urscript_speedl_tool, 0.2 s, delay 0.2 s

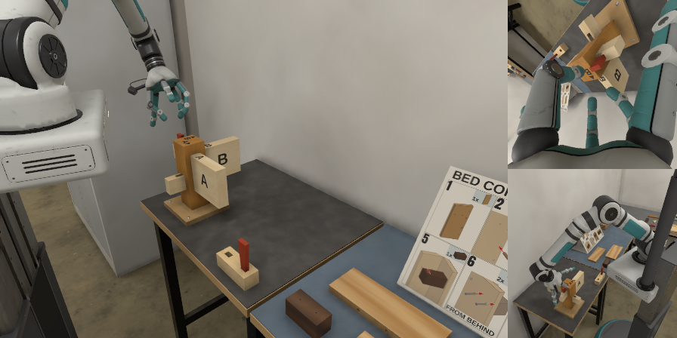R -261 329 1075, 33 84 -43, 80 0 60, 50, tips 0 -33 147, 112 -36 130, 20 27 147, -20 27 146, -112 -36 130. Base. Camera 1434, -2 44 90, 100 4 0

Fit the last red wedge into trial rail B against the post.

speedl(in_tool([-0.017, -0.005, 0.003, 0.00, 0.02, 0.00]), a=5)
rq_move(174)
set_thumb([0.000, 0.000, 0.000])
set_index([0.000, 0.000, 0.000])
set_middle([0.000, 0.000, 0.000])
set_ring([0.000, 0.000, 0.000])
set_little([0.000, 0.000, 0.000])
set_base([-0.001, -0.187, 0.01])
